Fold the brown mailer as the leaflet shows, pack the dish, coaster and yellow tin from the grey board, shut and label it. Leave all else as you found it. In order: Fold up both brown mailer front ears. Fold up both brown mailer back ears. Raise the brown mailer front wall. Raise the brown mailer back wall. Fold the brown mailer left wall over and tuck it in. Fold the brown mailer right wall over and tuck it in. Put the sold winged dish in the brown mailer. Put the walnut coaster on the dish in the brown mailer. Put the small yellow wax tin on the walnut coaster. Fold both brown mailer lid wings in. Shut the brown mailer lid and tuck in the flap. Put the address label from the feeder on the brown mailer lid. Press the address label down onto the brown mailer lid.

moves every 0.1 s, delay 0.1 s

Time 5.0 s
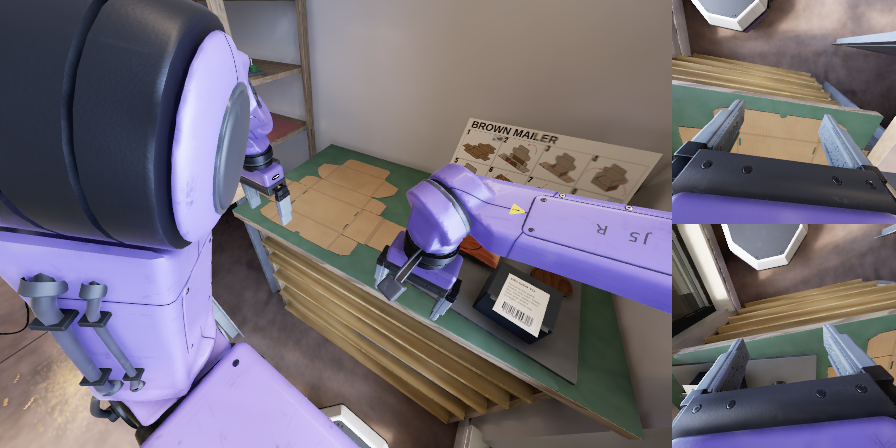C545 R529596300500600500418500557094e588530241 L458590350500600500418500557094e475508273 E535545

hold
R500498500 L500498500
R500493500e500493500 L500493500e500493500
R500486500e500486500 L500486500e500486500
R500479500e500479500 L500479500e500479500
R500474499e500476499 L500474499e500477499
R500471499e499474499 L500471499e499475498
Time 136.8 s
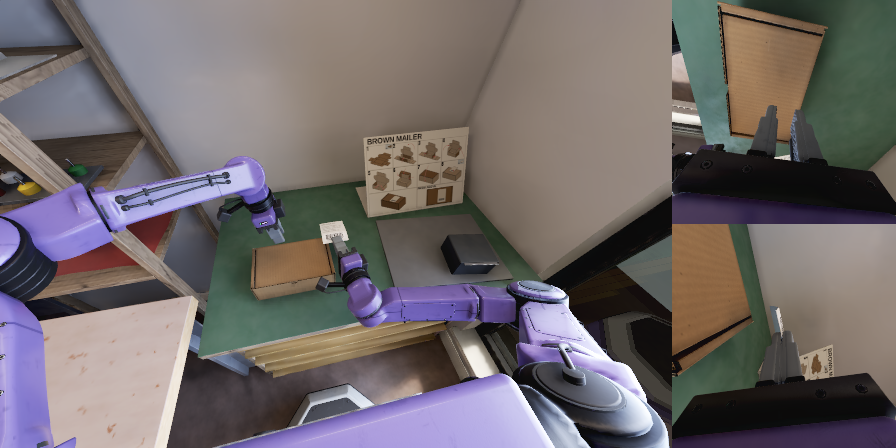C549 R495632350466509594496400509000e598613293 L457626348514599503480500598020e399554282 E489549

R450503463500497500500
R451504462500497500500
R458503467
R474503479
R490500492
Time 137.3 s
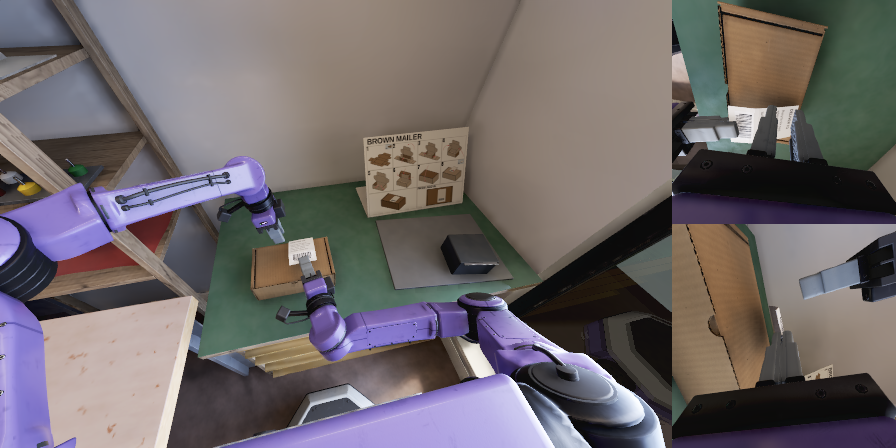C549 R473633334463509592496400508000e578627293 L457626348514599503480500598020e399553282 E489549

R499500498500499501500
R501500500
hold
R499503500499500499500 L503503500
R499511500497500498500 L512512502
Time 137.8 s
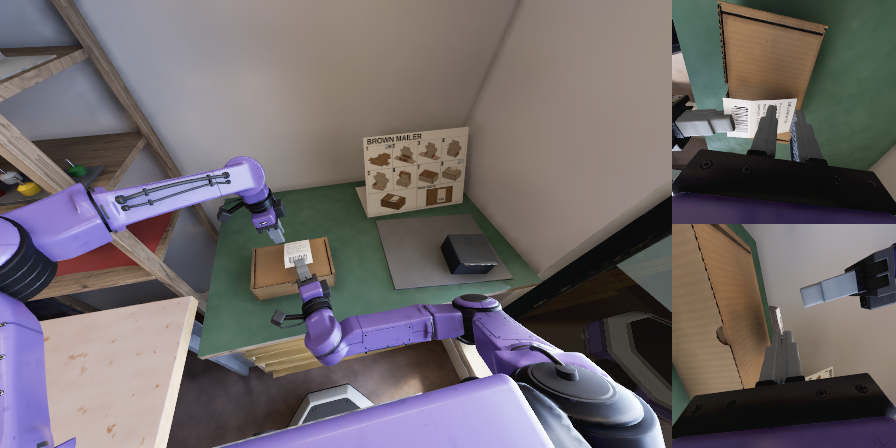C549 R472633333462509592497400508000e576628293 L457626348514599503480500598020e399553282 E489549

R499517501495499498500e501505493 L520521504
R500519501494499498500e502507490 L524527505
R501516501494500498500e501508490 L521529505
R501509499e500505494 L515532503
L508533501
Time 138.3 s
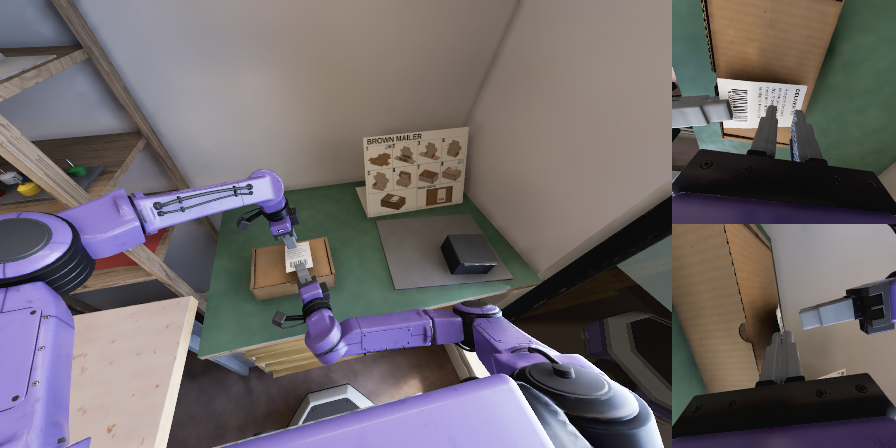C549 R472640333462517591493401516000e576630290 L466636350513599502480500598020e405558287 E489549

L504529500
L501521500
L500511500
R500499501501500500510
R500498501501500500508
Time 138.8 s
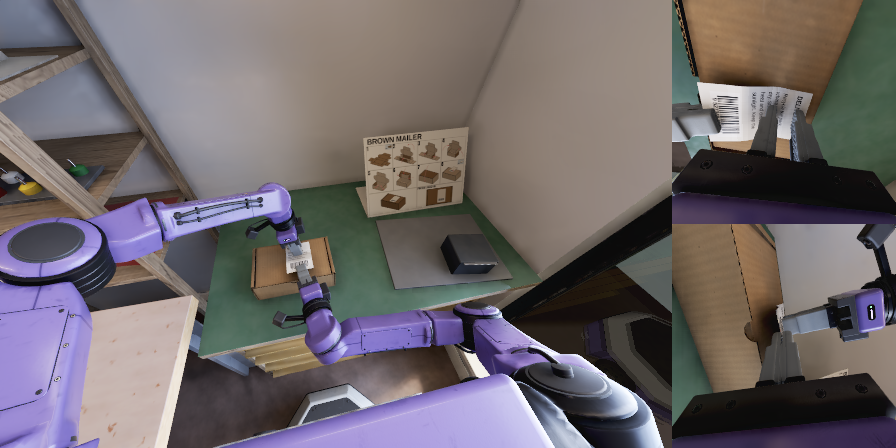C549 R472641333463518591493402517003e576631290 L467645351514599503480500598020e408563290 E489549

hold
hold
R501500499
R504498490
R508497480 L501502500
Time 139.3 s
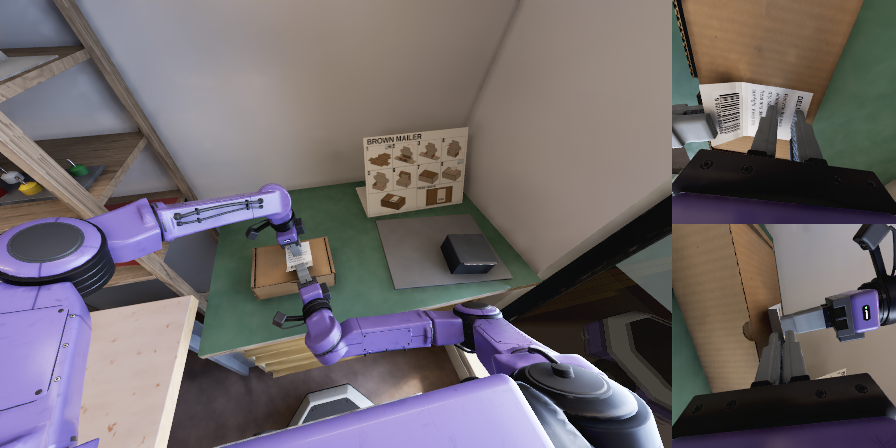C549 R472640333463517591493402516006e576630290 L467645351513599504480499598020e408562290 E489549

R512495472 L501492497
R514490468498500500514 L503483490e493490495
R515480464495500499500e509510476 L506479475e487484490
R513476468494500498500e506515469 L508487464e485485489
R508482479496500498500e502513475 L508502462
